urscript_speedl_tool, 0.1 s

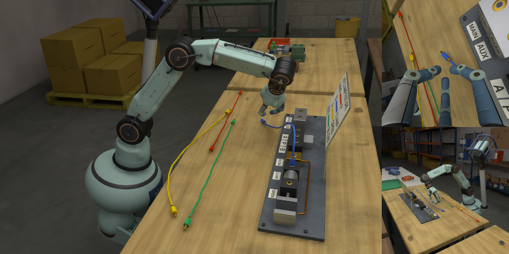R 250 620 1301, -10 82 57, 19 58 -79, 20, tips 0 -18 147, 16 9 146, -16 9 147. Base. Camera 706, -3 46 89, 100 8 0

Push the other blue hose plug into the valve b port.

speedl(in_tool([0.007, 0.029, 0.129, 0.12, -0.02, 0.17]), a=5)
rq_move(219)
set_thumb([0.000, 0.000, 0.000])
set_index([0.000, 0.000, 0.000])
set_middle([0.000, 0.000, 0.000])
set_base([0.000, 0.000, 0.00])
